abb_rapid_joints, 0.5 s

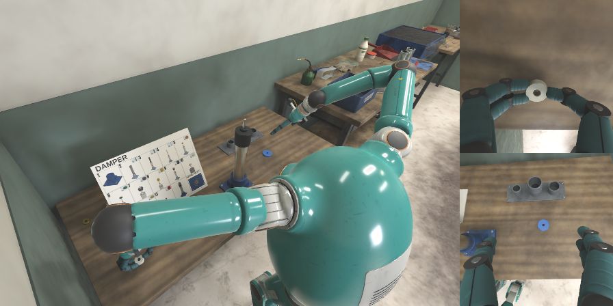R joints 127 80 -118 128 -110 45 -22, 487 -208 245, 49 15 -86, 26 -97 -2, 126, tips 0 -75 146, 12 74 147, -12 74 147. L joints 43 108 -82 104 -79 36 -74, 257 566 23, 0 -2 -100, 23 -97 2, 23, tips 0 22 129, 12 -18 131, -12 -18 131. Torso joints 464. Base. Camera -243 507 921, 65 -38 -66, -47 -88 5
T_ROB_R: MoveAbsJ [126.6,79.8,-118.3,127.9,-109.9,45.4,-22.0], vmax, fine, tool0;
T_ROB_R: g_MoveTo 126.1;
T_ROB_R: Set_thumb [0.0,-75.2,145.6];
T_ROB_R: Set_index [11.5,73.7,146.7];
T_ROB_R: Set_middle [-11.5,74.1,146.7];
T_ROB_L: MoveAbsJ [43.4,107.7,-82.3,104.2,-78.7,36.0,-73.7], vmax, fine, tool0;
T_ROB_L: g_MoveTo 23.2;
T_ROB_L: Set_thumb [0.0,22.2,129.4];
T_ROB_L: Set_index [11.5,-18.5,130.8];
T_ROB_L: Set_middle [-11.5,-17.6,130.9];
Set_torso [463.6];
Set_base [0.0,0.0,0.0];

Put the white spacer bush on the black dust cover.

T_ROB_R: Set_thumb [0.0,-75.1,145.6];
T_ROB_R: Set_index [11.5,74.1,146.6];
T_ROB_R: Set_middle [-11.5,73.7,146.5];
T_ROB_L: MoveAbsJ [50.9,111.1,-72.9,112.4,-80.7,51.3,-71.0], vmax, fine, tool0;
T_ROB_L: g_MoveTo 8.7;
T_ROB_L: Set_thumb [0.0,17.6,127.9];
T_ROB_L: Set_index [11.5,-14.4,129.0];
T_ROB_L: Set_middle [-11.5,-14.1,128.9];
